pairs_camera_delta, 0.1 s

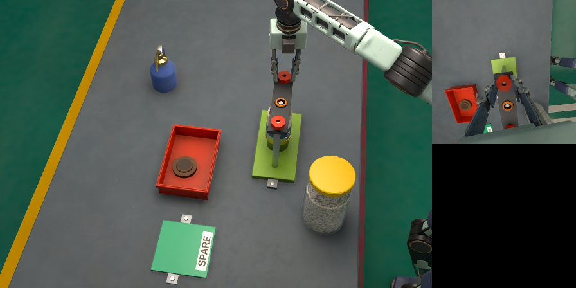R 196 -201 1599, 4 59 80, 100 0 -5, 37. Camera 1416, -4 -59 -80

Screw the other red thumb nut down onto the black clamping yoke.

position x=+0 y=+0 z=+0 rotation rx=+1.2 ry=+16.8 rz=+21.7 grip=-37
